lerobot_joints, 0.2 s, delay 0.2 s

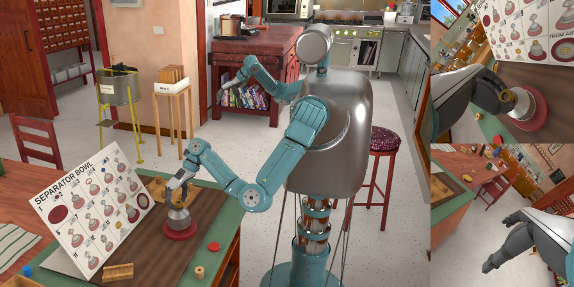R joints 56 37 -31 120 42 -109 44, 486 -219 1130, 0 0 -100, 100 0 0, 96, tips 15 -12 123, 21 106 124, 4 106 125. L joints 25 30 -18 106 -2 -109 75, 468 375 939, 0 0 -100, -44 -90 0, 33, tips 16 -22 124, 21 -70 126, 4 -70 125. Torso joints 380. Base. Camera -87 1302 1697, 36 -83 -44, -92 -39 -1
{"right_j1.pos": 56.4, "right_j2.pos": 36.9, "right_j3.pos": -31.2, "right_j4.pos": 120.4, "right_j5.pos": 41.9, "right_j6.pos": -108.9, "right_j7.pos": 44.3, "right_grip.pos": 100, "right_thumb_x.pos": 15.0, "right_thumb_y.pos": -12.0, "right_thumb_z.pos": 123.1, "right_index_x.pos": 21.2, "right_index_y.pos": 105.6, "right_index_z.pos": 124.3, "right_middle_x.pos": 4.0, "right_middle_y.pos": 106.3, "right_middle_z.pos": 125.3, "left_j1.pos": 24.7, "left_j2.pos": 30.3, "left_j3.pos": -17.7, "left_j4.pos": 106.5, "left_j5.pos": -2.1, "left_j6.pos": -109.1, "left_j7.pos": 74.6, "left_grip.pos": 34, "left_thumb_x.pos": 15.6, "left_thumb_y.pos": -21.8, "left_thumb_z.pos": 124.4, "left_index_x.pos": 21.0, "left_index_y.pos": -69.5, "left_index_z.pos": 125.5, "left_middle_x.pos": 3.9, "left_middle_y.pos": -70.0, "left_middle_z.pos": 125.2, "t1.pos": 379.9, "forward.pos": 0.0, "left.pos": 0.0, "turn_left.pos": 0.0}

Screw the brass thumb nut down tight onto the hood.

{"right_j1.pos": 56.3, "right_j2.pos": 37.0, "right_j3.pos": -31.2, "right_j4.pos": 120.5, "right_j5.pos": 41.9, "right_j6.pos": -108.9, "right_j7.pos": 44.3, "right_grip.pos": 100, "right_thumb_x.pos": 15.0, "right_thumb_y.pos": -12.0, "right_thumb_z.pos": 123.1, "right_index_x.pos": 21.2, "right_index_y.pos": 105.6, "right_index_z.pos": 124.3, "right_middle_x.pos": 4.0, "right_middle_y.pos": 106.3, "right_middle_z.pos": 125.3, "left_j1.pos": 19.2, "left_j2.pos": 38.0, "left_j3.pos": -15.7, "left_j4.pos": 111.8, "left_j5.pos": 9.2, "left_j6.pos": -95.8, "left_j7.pos": 61.2, "left_grip.pos": 30, "left_thumb_x.pos": 15.7, "left_thumb_y.pos": -25.2, "left_thumb_z.pos": 124.0, "left_index_x.pos": 21.1, "left_index_y.pos": -65.0, "left_index_z.pos": 125.6, "left_middle_x.pos": 3.9, "left_middle_y.pos": -66.2, "left_middle_z.pos": 125.3, "t1.pos": 380.2, "forward.pos": 0.0, "left.pos": 0.0, "turn_left.pos": 0.0}
